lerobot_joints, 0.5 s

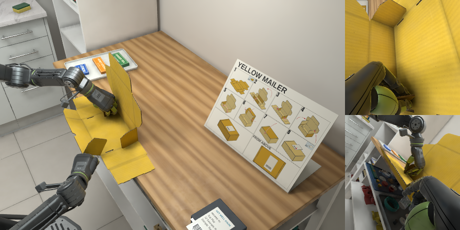R joints -27 35 4 124 86 -47 -60, 315 -170 864, 28 42 -87, 48 72 50, 66, tips 15 -12 123, 16 94 127, 7 43 74, -10 40 66, -21 39 60. L joints 42 24 -55 101 31 -71 -15, 510 54 878, 33 28 -90, -45 89 11, 1, tips 14 -32 126, 21 -44 123, 4 -52 124, -12 -47 122, -25 -48 108. Torso joints 460. Base. Camera 151 -977 1761, 42 64 -65, 83 -55 0
{"right_j1.pos": -26.7, "right_j2.pos": 35.2, "right_j3.pos": 3.8, "right_j4.pos": 124.0, "right_j5.pos": 86.4, "right_j6.pos": -47.4, "right_j7.pos": -60.4, "right_grip.pos": 68, "right_thumb_x.pos": 15.4, "right_thumb_y.pos": -12.0, "right_thumb_z.pos": 123.1, "right_index_x.pos": 15.9, "right_index_y.pos": 94.2, "right_index_z.pos": 126.8, "right_middle_x.pos": 6.6, "right_middle_y.pos": 43.2, "right_middle_z.pos": 73.7, "right_ring_x.pos": -9.6, "right_ring_y.pos": 39.8, "right_ring_z.pos": 66.4, "right_little_x.pos": -21.4, "right_little_y.pos": 39.4, "right_little_z.pos": 59.7, "left_j1.pos": 42.1, "left_j2.pos": 24.0, "left_j3.pos": -55.0, "left_j4.pos": 100.7, "left_j5.pos": 31.5, "left_j6.pos": -70.7, "left_j7.pos": -15.0, "left_grip.pos": 1, "left_thumb_x.pos": 14.0, "left_thumb_y.pos": -32.4, "left_thumb_z.pos": 125.8, "left_index_x.pos": 20.5, "left_index_y.pos": -44.2, "left_index_z.pos": 123.5, "left_middle_x.pos": 4.2, "left_middle_y.pos": -51.7, "left_middle_z.pos": 124.3, "left_ring_x.pos": -12.4, "left_ring_y.pos": -46.8, "left_ring_z.pos": 121.5, "left_little_x.pos": -25.0, "left_little_y.pos": -47.7, "left_little_z.pos": 108.2, "t1.pos": 460.1, "forward.pos": 0.0, "left.pos": 0.0, "turn_left.pos": 0.0}

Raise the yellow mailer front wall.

{"right_j1.pos": -12.5, "right_j2.pos": 32.1, "right_j3.pos": -7.6, "right_j4.pos": 132.3, "right_j5.pos": 56.6, "right_j6.pos": -55.5, "right_j7.pos": -27.6, "right_grip.pos": 80, "right_thumb_x.pos": 15.5, "right_thumb_y.pos": -12.1, "right_thumb_z.pos": 123.3, "right_index_x.pos": 14.8, "right_index_y.pos": 114.9, "right_index_z.pos": 119.6, "right_middle_x.pos": 6.6, "right_middle_y.pos": 43.2, "right_middle_z.pos": 73.8, "right_ring_x.pos": -9.6, "right_ring_y.pos": 39.7, "right_ring_z.pos": 66.1, "right_little_x.pos": -21.0, "right_little_y.pos": 38.6, "right_little_z.pos": 58.8, "left_j1.pos": 41.3, "left_j2.pos": 23.8, "left_j3.pos": -55.8, "left_j4.pos": 98.5, "left_j5.pos": 32.1, "left_j6.pos": -69.8, "left_j7.pos": -15.6, "left_grip.pos": 0, "left_thumb_x.pos": 16.3, "left_thumb_y.pos": -51.5, "left_thumb_z.pos": 120.3, "left_index_x.pos": 20.4, "left_index_y.pos": -42.7, "left_index_z.pos": 122.6, "left_middle_x.pos": 4.6, "left_middle_y.pos": -51.8, "left_middle_z.pos": 123.8, "left_ring_x.pos": -12.1, "left_ring_y.pos": -45.7, "left_ring_z.pos": 120.8, "left_little_x.pos": -27.3, "left_little_y.pos": -49.0, "left_little_z.pos": 108.7, "t1.pos": 459.6, "forward.pos": 0.1, "left.pos": 0.1, "turn_left.pos": 0.0}
